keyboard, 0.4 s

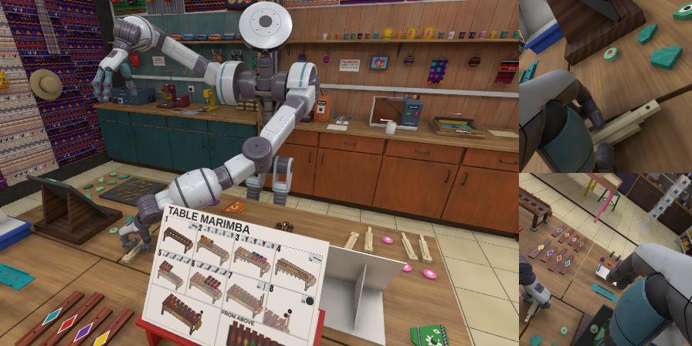R -549 158 1055, 0 100 0, -37 0 -93, 119, tips 21 -14 152, 30 130 154, 6 130 155. L -488 732 821, 1 100 0, 98 -1 -21, 10, tips 24 -37 133, 26 -80 135, 8 -54 88. Base. Camera 1536, 0 43 90, 100 -1 0

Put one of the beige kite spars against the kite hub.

L> d63 r46 w24 e13 x10 thumb 0 -1 -1 middle 0 0 -4
